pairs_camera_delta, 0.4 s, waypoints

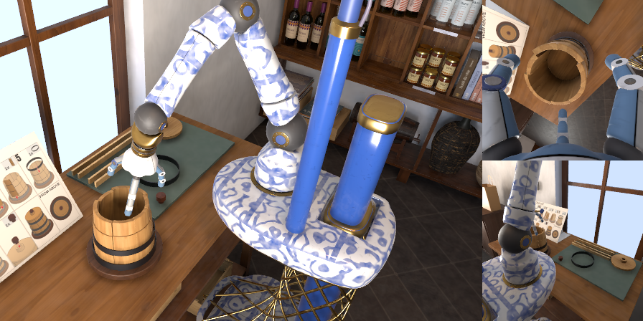R -285 73 1192, -31 67 67, 82 55 -17, 140, tips 0 -78 146, 67 39 147, -67 39 147. Base. Camera 1049, 10 -79 -61

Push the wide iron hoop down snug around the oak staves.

position x=+2 y=-13 z=+6 rotation rx=-2.0 ry=+1.8 rz=-2.8 thumb thumb_x=+0 thumb_y=+0 thumb_z=+0 index index_x=-1 index_y=+0 index_z=+0 middle middle_x=+1 middle_y=+0 middle_z=+0
